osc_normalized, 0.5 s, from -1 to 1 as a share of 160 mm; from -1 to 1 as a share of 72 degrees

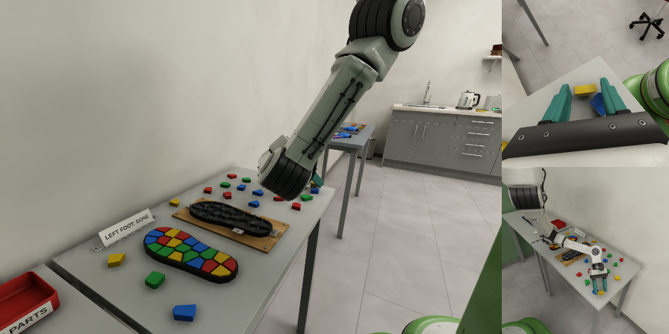R 468 -308 32, -46 -55 -70, -83 55 12, 50. Base. Camera 361 640 414, 35 -88 -33, -92 -38 3

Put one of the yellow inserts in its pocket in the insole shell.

[-0.003, -0.002, 0.004, 0.000, 0.000, -0.007, 0.98, 0.000, 0.000, 0.000]
